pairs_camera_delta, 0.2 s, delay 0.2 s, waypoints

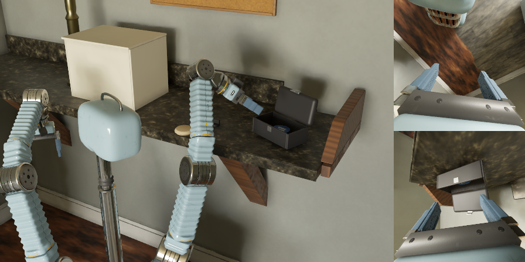R 190 -88 1564, 80 46 38, -25 -33 91, 94. L -568 87 1721, 1 90 43, -97 12 -22, 94. Camera 1775, -1 -90 -43

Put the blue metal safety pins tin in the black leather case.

R: position x=-1 y=+0 z=+0 rotation rx=-0.1 ry=+0.0 rz=+0.1 | L: position x=+0 y=+0 z=+0 rotation rx=+0.1 ry=+0.0 rz=+0.0
